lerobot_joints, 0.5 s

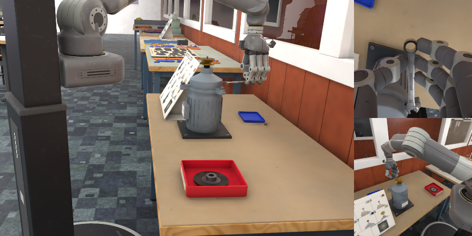R joints -25 62 -59 76 26 83 44, 710 -104 230, -2 -6 -100, -23 -97 7, 7, tips 0 -19 175, 30 12 178, 0 11 178, -30 13 178. Torso joints 762. Base. Camera -317 -1035 488, 55 77 -31, 82 -57 4
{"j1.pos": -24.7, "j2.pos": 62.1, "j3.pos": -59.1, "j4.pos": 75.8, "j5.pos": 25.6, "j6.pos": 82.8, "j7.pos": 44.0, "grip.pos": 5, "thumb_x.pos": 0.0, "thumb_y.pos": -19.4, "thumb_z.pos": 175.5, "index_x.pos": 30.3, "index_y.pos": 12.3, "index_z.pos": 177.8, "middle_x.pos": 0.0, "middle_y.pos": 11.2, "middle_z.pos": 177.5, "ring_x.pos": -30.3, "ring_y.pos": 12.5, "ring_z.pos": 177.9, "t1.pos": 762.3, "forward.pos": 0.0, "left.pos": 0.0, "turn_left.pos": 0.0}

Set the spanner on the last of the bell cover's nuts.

{"j1.pos": -24.5, "j2.pos": 62.9, "j3.pos": -58.2, "j4.pos": 76.3, "j5.pos": 26.8, "j6.pos": 80.7, "j7.pos": 43.1, "grip.pos": 0, "thumb_x.pos": 0.0, "thumb_y.pos": -1.8, "thumb_z.pos": 168.2, "index_x.pos": 30.3, "index_y.pos": 1.0, "index_z.pos": 173.2, "middle_x.pos": 0.0, "middle_y.pos": 3.8, "middle_z.pos": 174.6, "ring_x.pos": -30.3, "ring_y.pos": 1.8, "ring_z.pos": 173.3, "t1.pos": 762.4, "forward.pos": 0.0, "left.pos": 0.0, "turn_left.pos": 0.0}
